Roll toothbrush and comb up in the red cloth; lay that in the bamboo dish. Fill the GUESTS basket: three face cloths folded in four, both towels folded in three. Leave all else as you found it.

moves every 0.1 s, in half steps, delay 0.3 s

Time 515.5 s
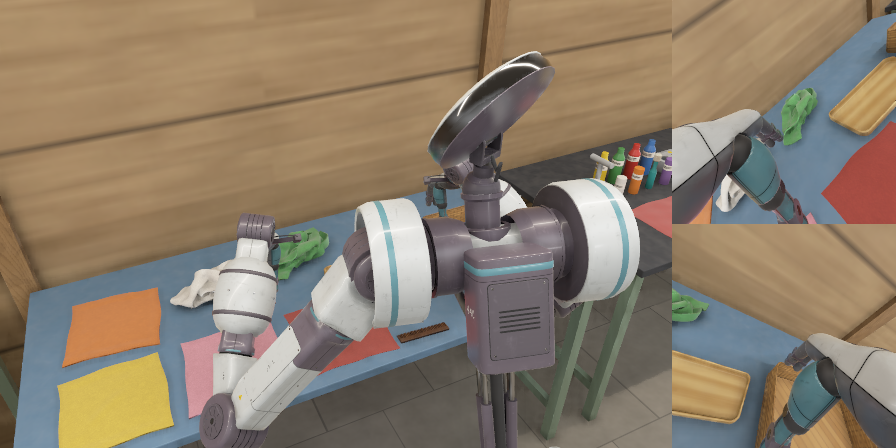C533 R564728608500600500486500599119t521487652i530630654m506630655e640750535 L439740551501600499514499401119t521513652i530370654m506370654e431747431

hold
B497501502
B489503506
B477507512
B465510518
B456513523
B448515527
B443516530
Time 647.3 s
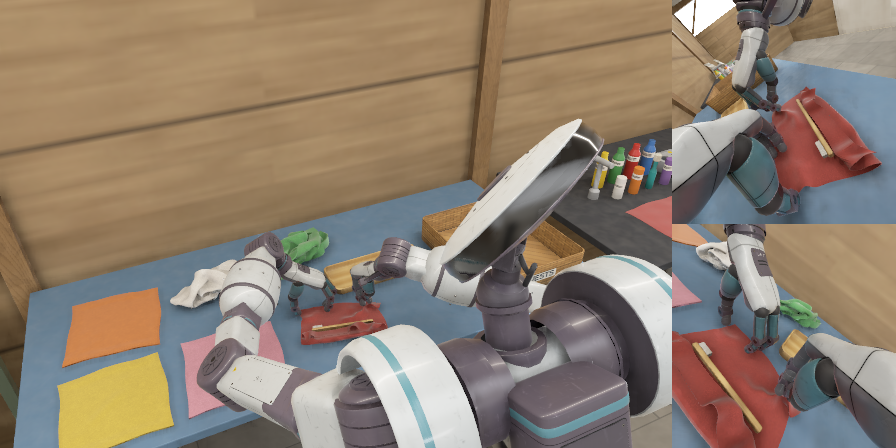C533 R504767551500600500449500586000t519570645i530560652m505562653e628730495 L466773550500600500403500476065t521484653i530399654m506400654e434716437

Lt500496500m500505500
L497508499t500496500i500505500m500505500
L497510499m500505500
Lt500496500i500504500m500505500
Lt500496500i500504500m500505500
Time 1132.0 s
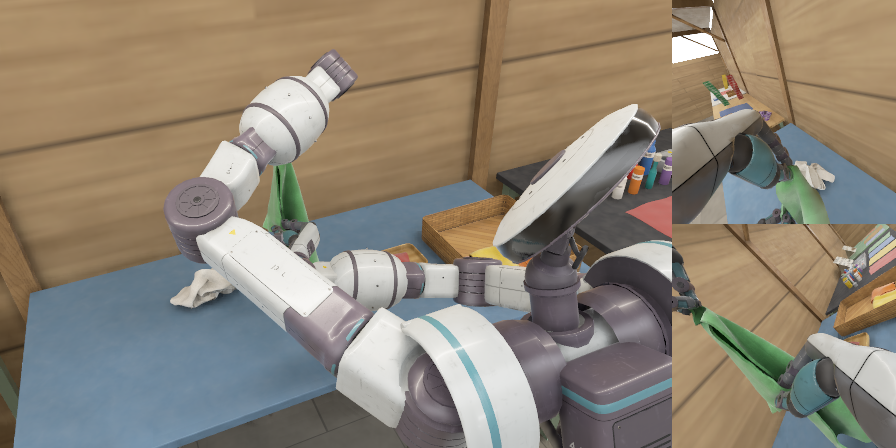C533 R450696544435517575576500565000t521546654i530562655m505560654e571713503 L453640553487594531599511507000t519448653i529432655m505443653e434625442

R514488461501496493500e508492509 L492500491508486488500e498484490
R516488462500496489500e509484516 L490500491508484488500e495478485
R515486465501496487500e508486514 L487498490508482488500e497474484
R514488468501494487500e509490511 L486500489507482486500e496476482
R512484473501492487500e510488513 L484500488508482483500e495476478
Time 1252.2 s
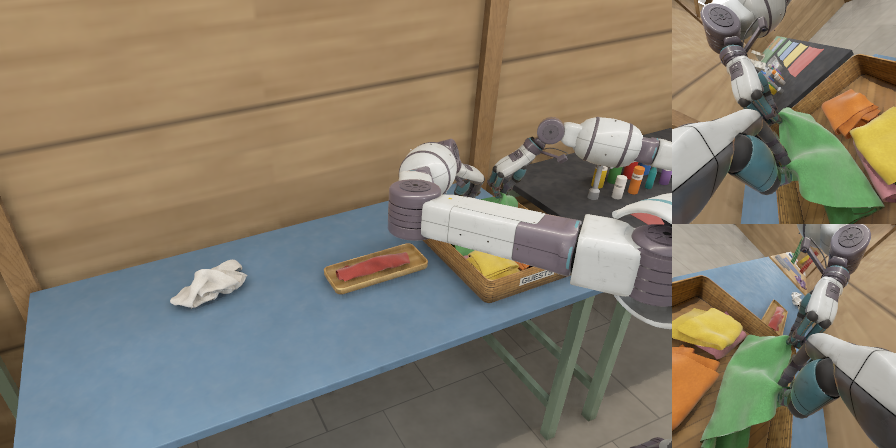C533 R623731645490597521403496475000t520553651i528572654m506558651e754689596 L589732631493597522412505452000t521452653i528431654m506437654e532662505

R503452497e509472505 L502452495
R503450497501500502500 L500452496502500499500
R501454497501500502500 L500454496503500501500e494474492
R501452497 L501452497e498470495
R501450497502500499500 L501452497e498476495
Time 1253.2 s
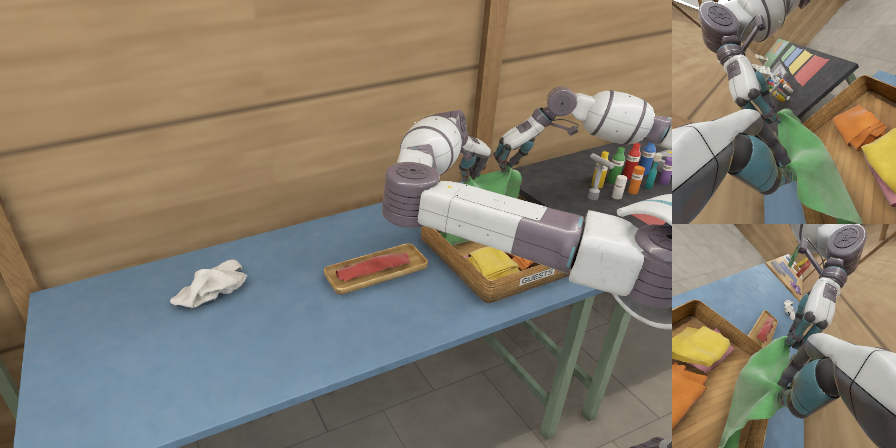C533 R624705642489596524403495475000t520553651i528572654m506558651e756677598 L590707628491596526412505452000t521452653i528431654m506437654e529649501

R501456497502500499500 L501454497
R499450498503500501500 L501452497503498501500
R499448498503500501500e500472504 L501450497e502474495
R501452497503500501500e502472504 L501452497503500501500e502472495
R501450497 L501452497
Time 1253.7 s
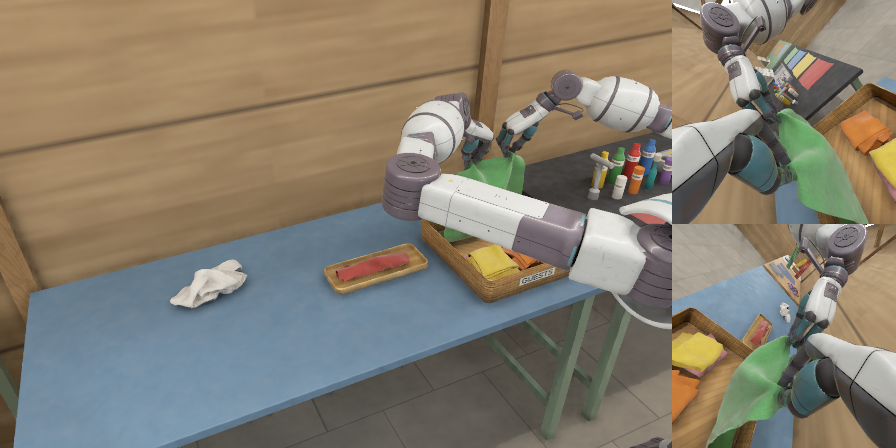C533 R625692642488596527403495475000t520553651i528572654m506558651e756672599 L590693628490596528412505452000t521452653i528431654m506437654e528644499

R501452497503500501500 L499450498503500501500
R500452500 L499452498
R501454497503500501500 L499452498503500501500
R501450497 L502452499e504476498
R501450497503500501500 L501452497503500501500e504470494
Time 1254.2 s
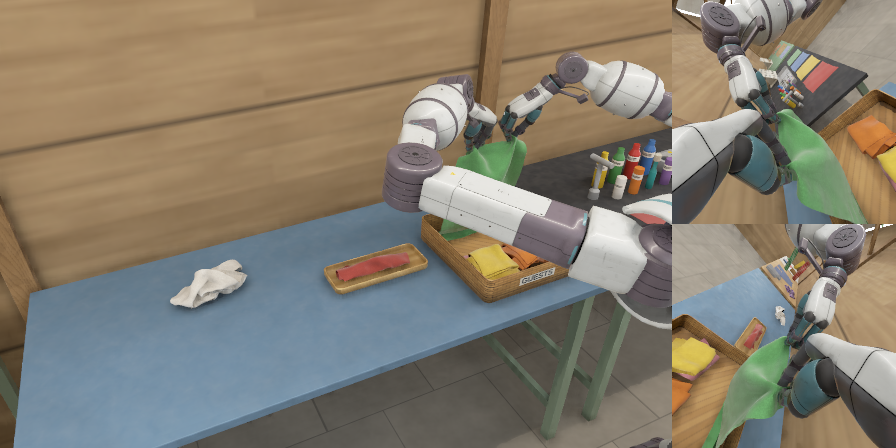C533 R625678641487595529403494475000t520553651i528572654m506558651e756665600 L590680627489595530412505452000t521452653i528431654m506437654e528638498

R501452497 L503450497e504478498
R501450497503502501500e496474502 L502450495503500501500e503480497
R502460495502502499500e498476501 L502460495501500502500e503484497
R502442495505500502500 L502444495503500503500e504472494
R504456489 L504458489501500502500e502482495
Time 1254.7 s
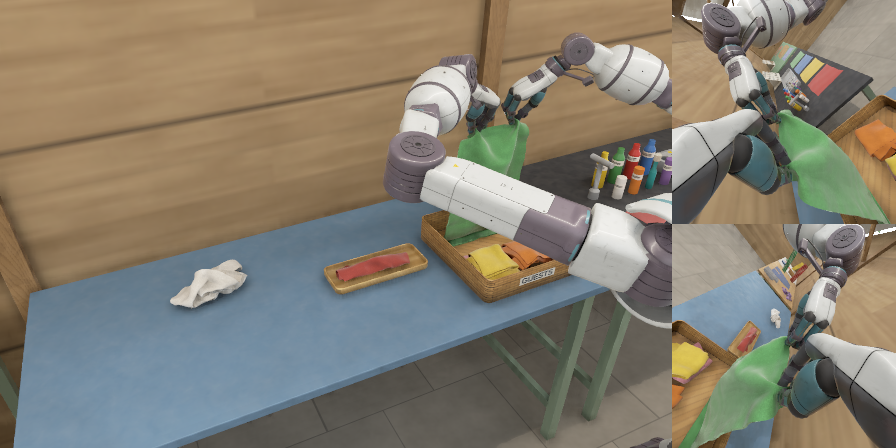C533 R625665641486594531404494474000t520553651i528572654m506558651e754658600 L591666627489594532412506453000t521452653i528431654m506437654e529631497

R504456489 L506454489503500501500e501480493
R504450489503500501500 L506450489
R505458487 L505458487502500499500
R505464487 L505464487
R502470490503500501500 L504472489501500502500
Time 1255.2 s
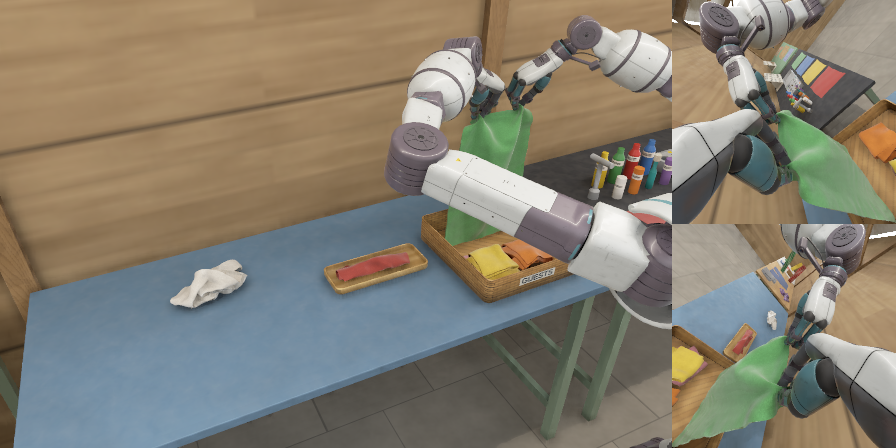C533 R626651639485593533403494475000t520553651i528572654m506558651e754652600 L592653625487593535412506453000t521452653i528431654m506437654e530626495

R502480495 L502480495
R501490497 L501490497
hold
R500500500
hold
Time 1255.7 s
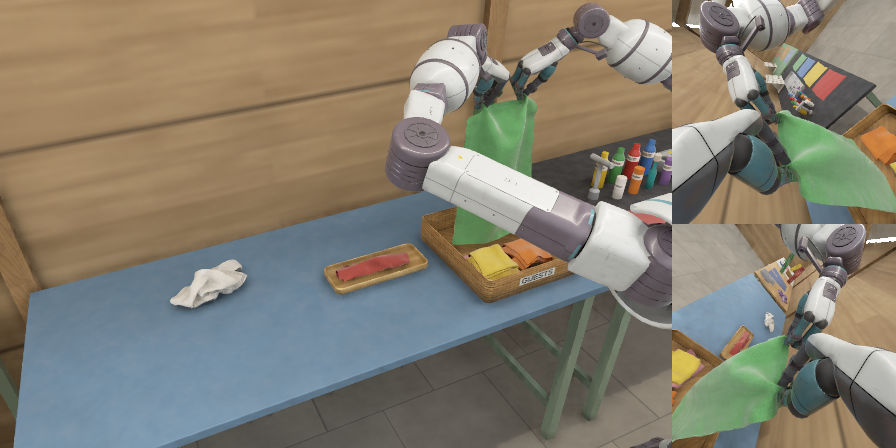C533 R627643636484592535404493475000t520553651i528572654m506558651e754648600 L593645622487593536412505453000t521452653i528431654m506437654e530623494

hold
L500498500502500499500
hold
L500500500
hold
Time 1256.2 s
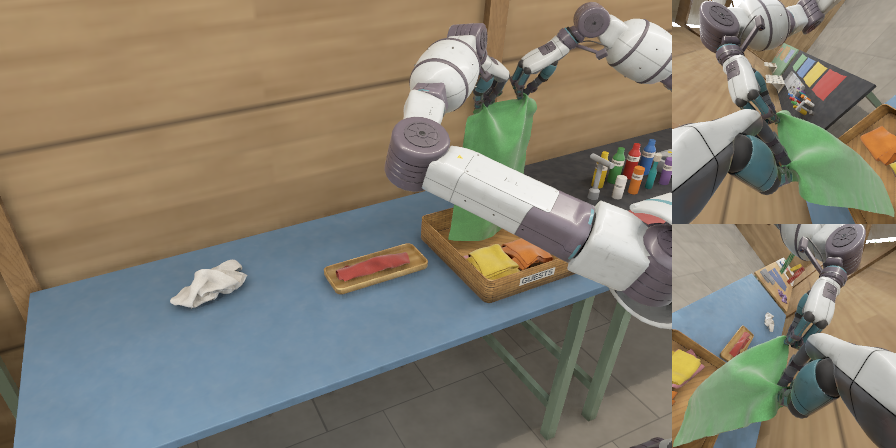C533 R627643636484592535404493475000t520553651i528572654m506558651e754648600 L593645622487593536412506453000t521452653i528431654m506437654e530623494

hold
hold
R500500500
hold
hold
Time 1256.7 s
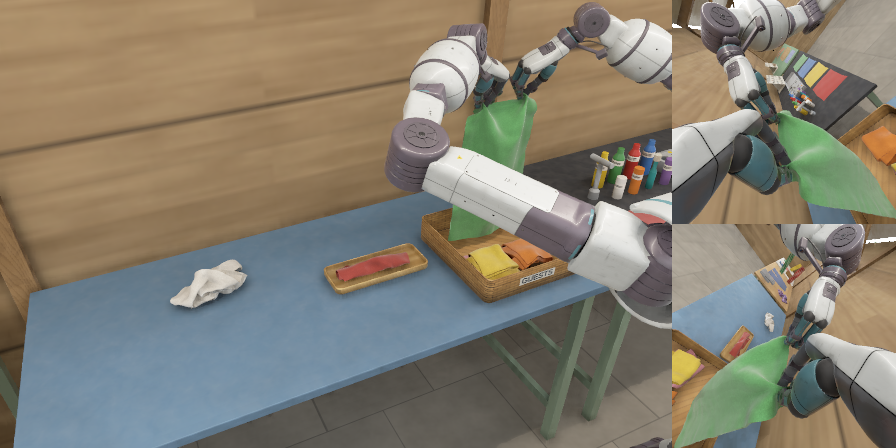C533 R627643636484592535404493475000t520553651i528572654m506558651e754648600 L593645622487592536412506453000t521452653i528431654m506437654e530623494

hold
hold
hold
hold
hold
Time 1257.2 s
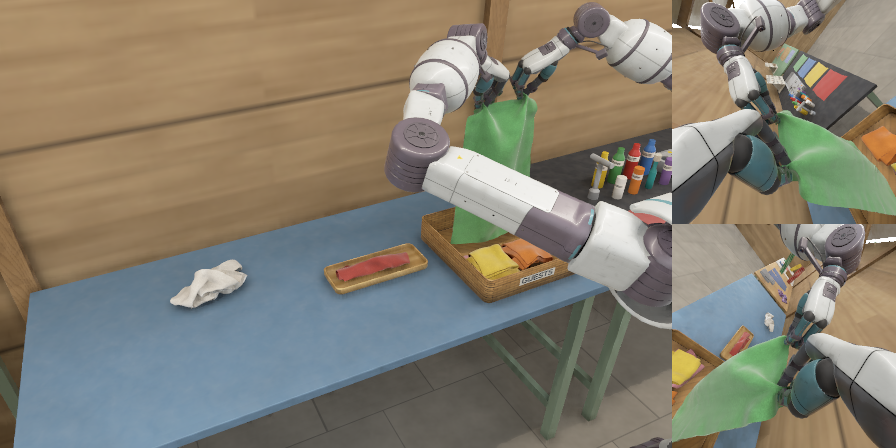C533 R627643636484592535404493475000t520553651i528572654m506558651e754648600 L593645622487592536412506453000t521452653i528431654m506437654e530623494

hold
hold
hold
hold
hold
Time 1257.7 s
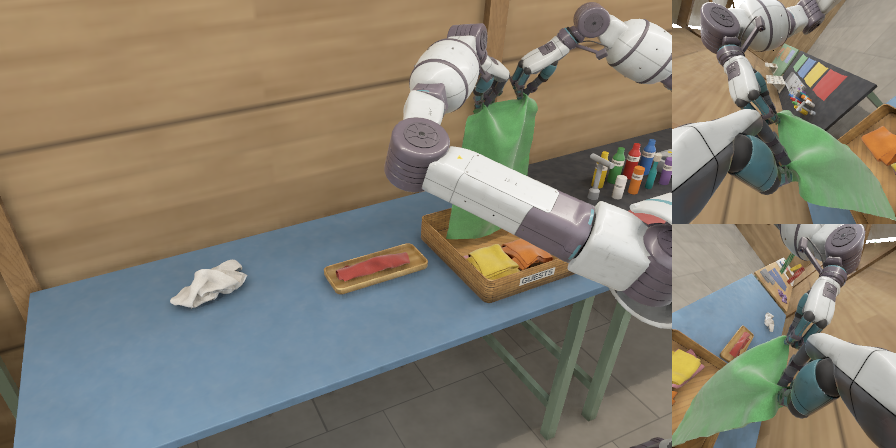C533 R627643636484592535404493475000t520553651i528572654m506558651e754648600 L593645622487592536412506453000t521452653i528431654m506437654e530623494

hold
hold
hold
hold
hold
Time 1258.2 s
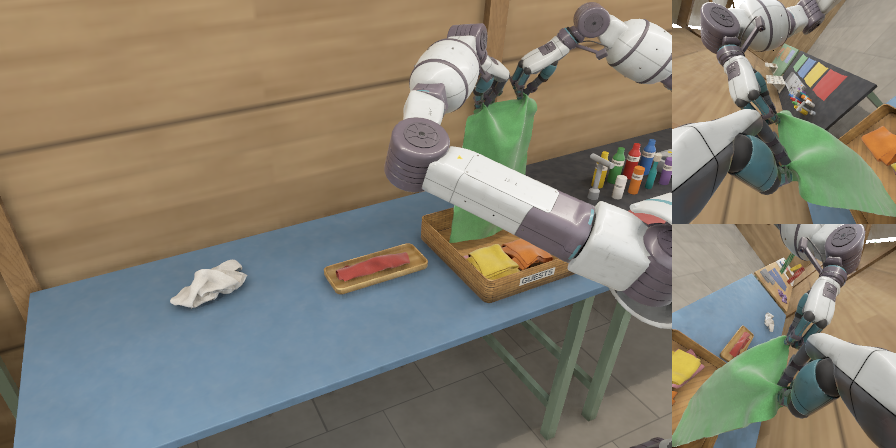C533 R627643636484592535404493475000t520553651i528572654m506558651e754648600 L593645622487592536412506453000t521452653i528431654m506437654e530623494

hold
hold
hold
hold
hold
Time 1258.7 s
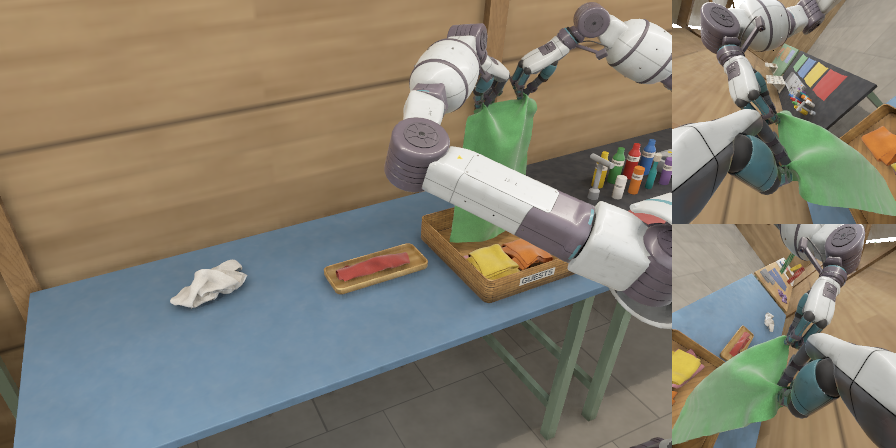C533 R627643636484592535404493475000t520553651i528572654m506558651e754648600 L593645622487592536412506453000t521452653i528431654m506437654e530623494

hold
hold
hold
hold
hold
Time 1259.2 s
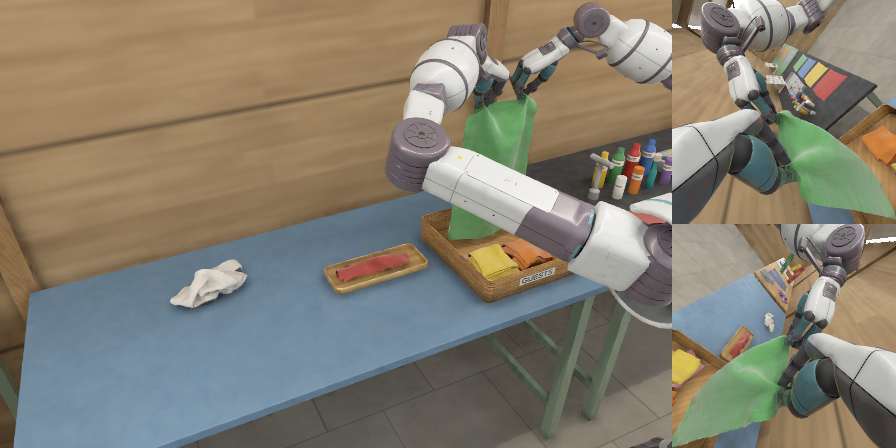C533 R627643636484592535404493475000t520553651i528572654m506558651e754648600 L593645622487592536412506453000t521452653i528431654m506437654e530623494

hold
hold
hold
hold
hold
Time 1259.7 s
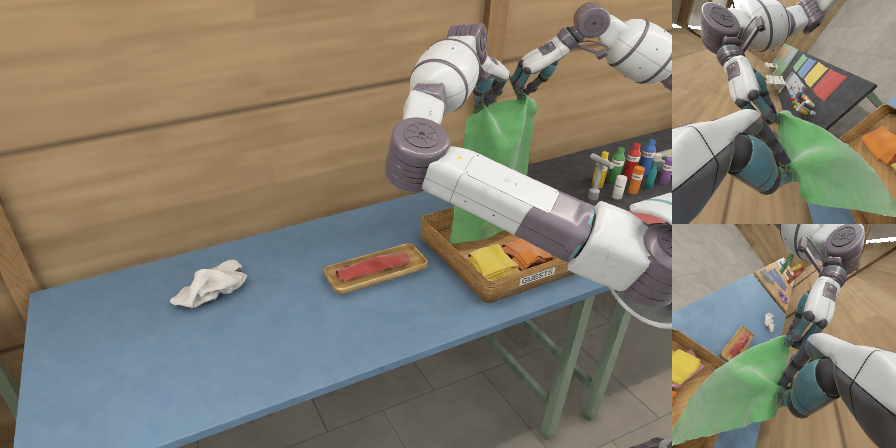C533 R627643636484592535404493475000t520553651i528572654m506558651e754648600 L593645622487592536412506453000t521452653i528431654m506437654e530623494

hold
hold
hold
hold
hold
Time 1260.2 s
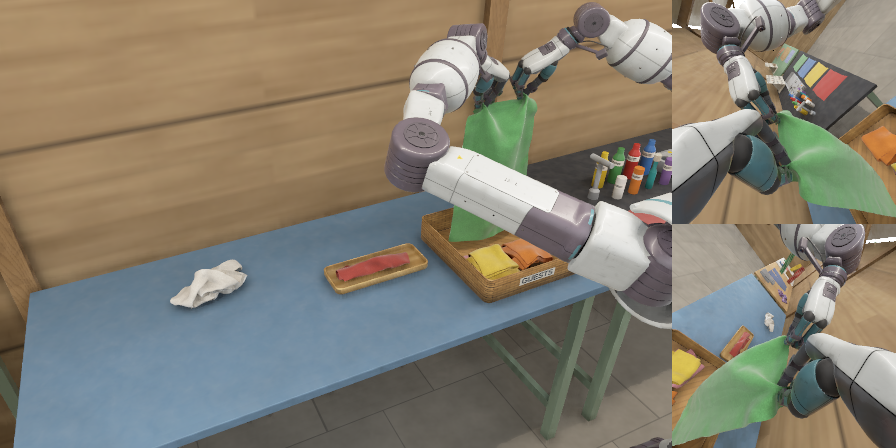C533 R627643636484592535404493475000t520553651i528572654m506558651e754648600 L593645622487592536412506453000t521452653i528431654m506437654e530623494

hold
hold
hold
hold
hold
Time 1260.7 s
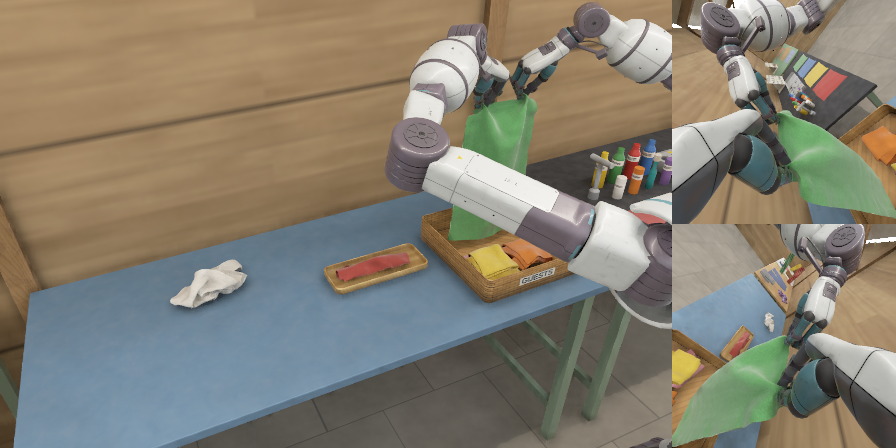C533 R627643636484592535404493475000t520553651i528572654m506558651e754648600 L593645622487592536412506453000t521452653i528431654m506437654e530623494

hold
hold
hold
hold
hold
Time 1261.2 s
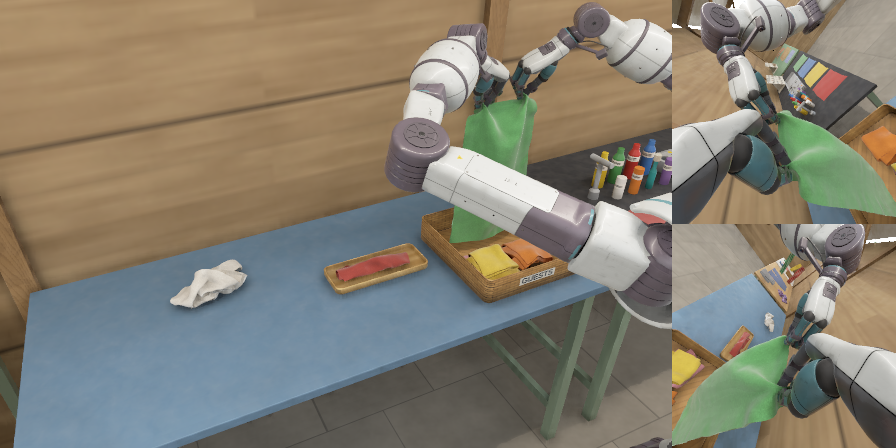C533 R627643636484592535404493475000t520553651i528572654m506558651e754648600 L593645622487592536412506453000t521452653i528431654m506437654e530623494

hold
hold
hold
hold
hold
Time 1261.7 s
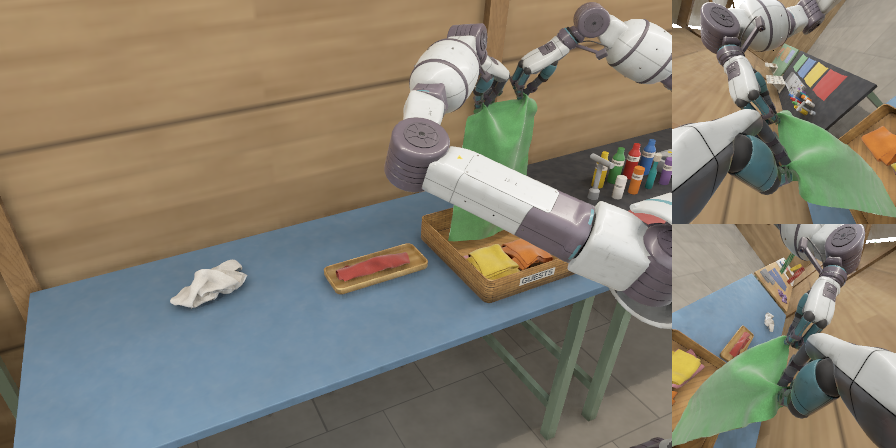C533 R627643636484592535404493475000t520553651i528572654m506558651e754648600 L593645622487592536412506453000t521452653i528431654m506437654e530623494

hold
hold
Lm500510495
hold
hold
hold
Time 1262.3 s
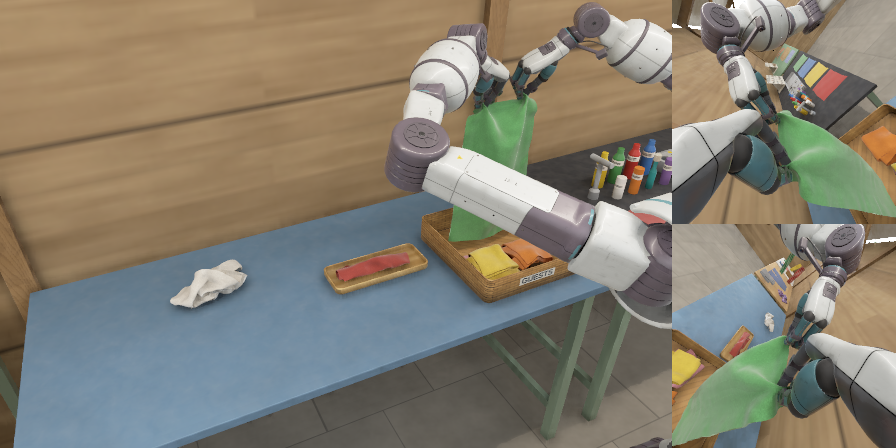C533 R627643636484592535404493475000t520553651i528572654m506558651e754648600 L593645622487592536412506453000t521452653i528431654m506437654e530623494

hold
hold
hold
hold
hold
hold
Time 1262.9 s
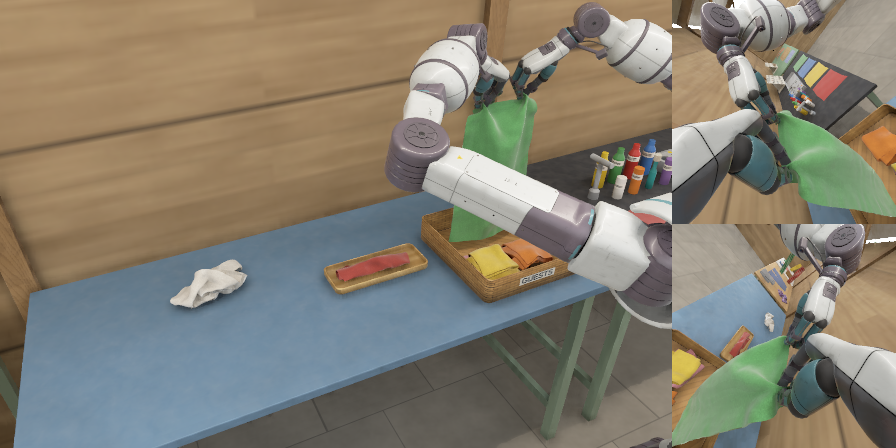C533 R627643636484592535404493475000t520553651i528572654m506558651e754648600 L593645622487592536412506453000t521453653i527431654m505437654e530623494

R501502493 L501502493
R504504485 L504504485e495492485
R506506478e512500497 L504504479e496494482
R507506475e515498495 L507506475
R507508475e515502495 L507510475500498500500
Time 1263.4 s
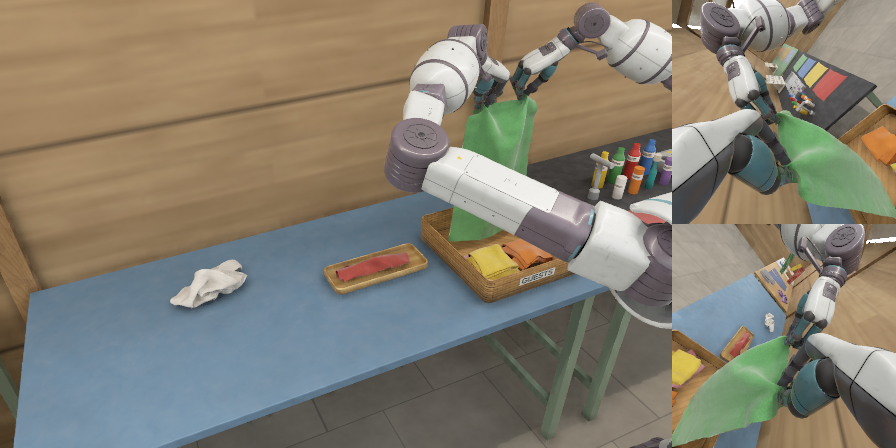C533 R627644635484592535404493475000t520553651i528572654m506558651e754648600 L593645621487592536412506453000t521453653i527431654m505437654e530623493

R506524478497500499500e514512498 L505524476
R502526486 L502524486
R502528495 L500526496
R500528500 L500528500
R499530503 L499530503
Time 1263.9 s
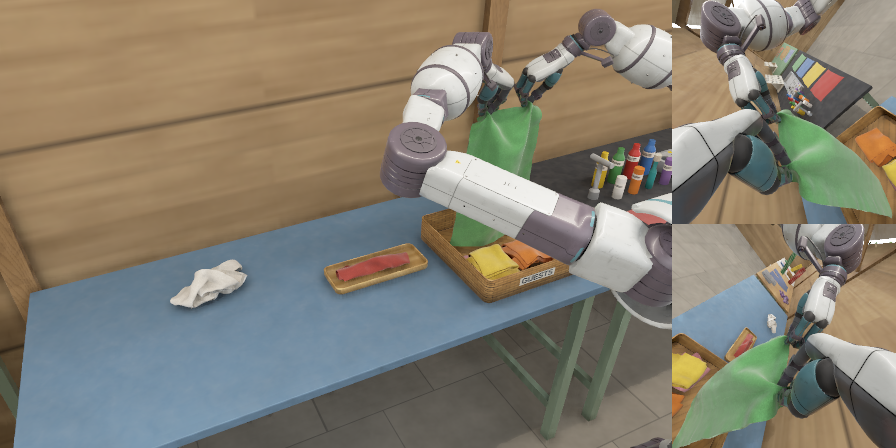C533 R629647629485593534403493475000t520553651i528572654m506558651e758650599 L594649615486592536412506452000t521453653i527431654m505437654e527623488

R497528508 L497526508
R495524513 L495524513
R491518519 L491520519
R489516525 L489516525e506500515
R490514526 L490512526
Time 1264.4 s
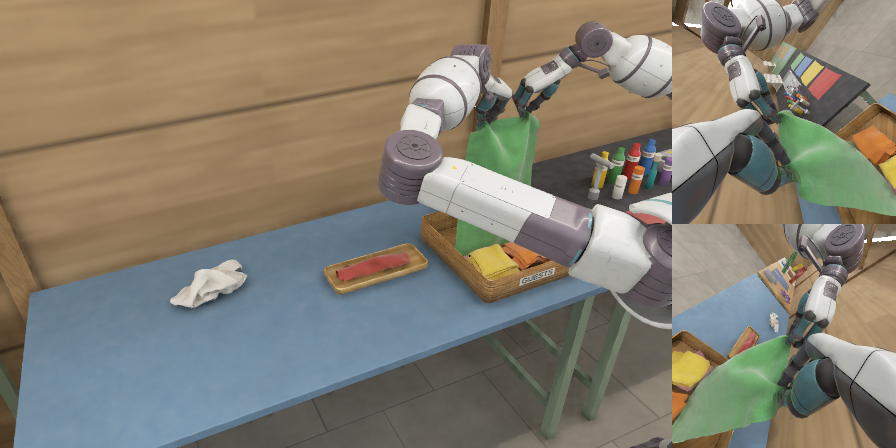C533 R628655630485593534403493475000t520553651i528572654m506558651e760654599 L594656616487592536412506452000t521453653i527431654m505437654e526627488

R490512526 L490510526500500500500
R490512526 L489514525
R487510525 L487512525
R489512525 L487512525
R491516524 L489514525
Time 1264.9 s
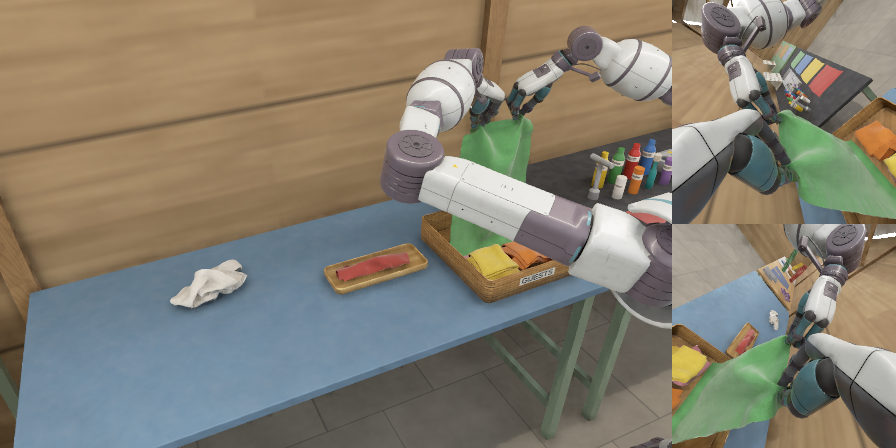C533 R625659636485593534404493475000t520553651i528572654m506558651e756656600 L591660622487593535412506452000t521453653i527431654m505437654e527628492

R490516522e492502501 L491518524
R490518522 L493518523
R490518522 L490518522
R490520522 L490518522e506506513
R490518522 L491518524e507506516
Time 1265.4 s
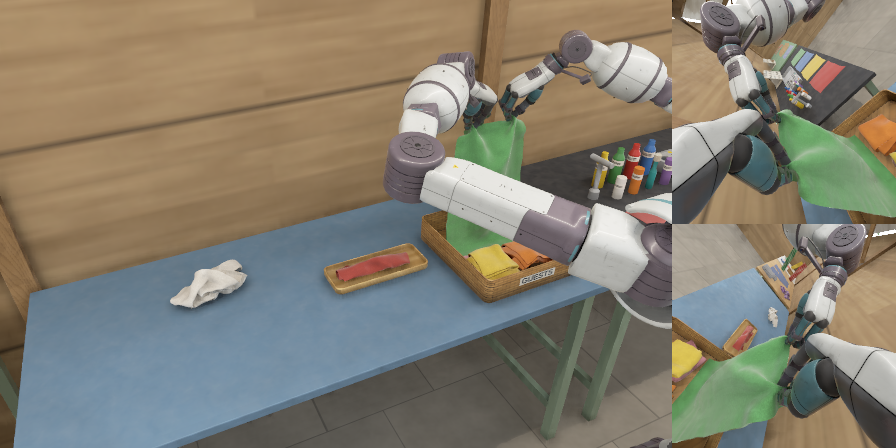C533 R622663643485593534403493475000t520553651i528572654m506558651e753657601 L588665629487593535412506452000t521453653i527431654m505437654e529631497

R492520521 L493518523e507508516
R493518523 L492520521e506510515
R490518522 L490518522e507510516
R490520522 L489520520e506510515
R492520521 L490522522e507512516
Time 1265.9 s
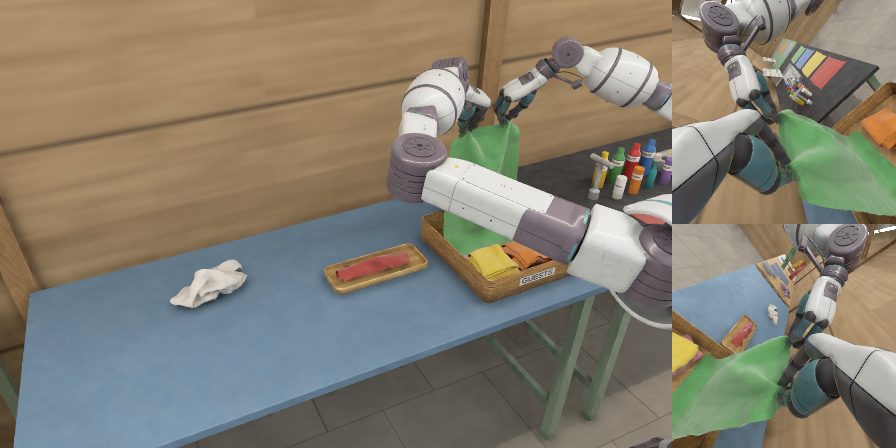C533 R620669649485593534404493475000t520553651i528572654m506558651e749660601 L585670635487593535412506452000t521453653i527431654m505437654e531634501

R491516524 L490518522e507512516
R490518522 L490518522e508508514
R490518522 L491516524
R490514522 L491514524
R493522523 L490522522
